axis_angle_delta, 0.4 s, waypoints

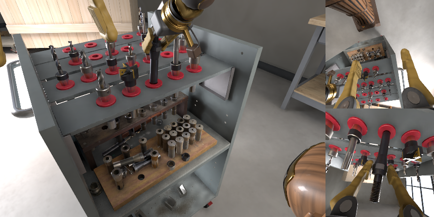R 595 -69 463, 71 2 -71, 5 100 8, 33. L 392 184 584, -3 0 -100, 0 100 0, 100. Camera 152 210 654, 65 -44 -62, -57 -82 -2

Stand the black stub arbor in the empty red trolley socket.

right position: 0.0 -0.4 -0.2; rotation: 0.99 -0.13 0.01 4.8; gripper: 2.4
left position: 0.0 0.0 0.0; rotation: -0.46 -0.86 0.21 0.1
